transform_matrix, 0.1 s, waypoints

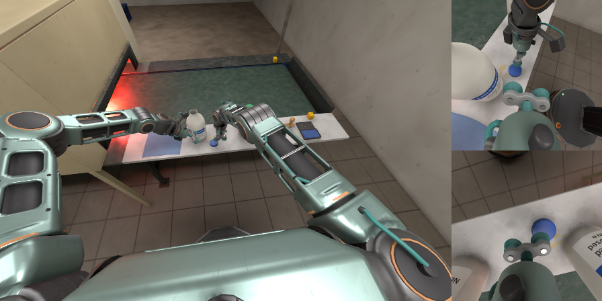R 670 -49 45, 1 5 -100, 0 100 5, 40. L 614 79 149, 12 -66 -74, -99 -14 -3, 40. Camera 121 -9 749, 55 -7 -83, -13 -99 0
right matrix: -1.000 0.002 0.013 0.670 0.003 0.999 0.052 -0.049 -0.013 0.052 -0.999 0.045; gripper: 0.040
left matrix: 0.085 -0.989 0.120 0.614 -0.739 -0.143 -0.658 0.079 0.668 -0.032 -0.743 0.149; gripper: 0.040

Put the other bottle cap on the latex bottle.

right matrix: -0.959 0.159 0.234 0.643 0.171 0.985 0.032 -0.101 -0.225 0.071 -0.972 0.103
left matrix: 0.047 -0.996 0.075 0.620 -0.906 -0.075 -0.417 0.051 0.421 -0.048 -0.906 0.129
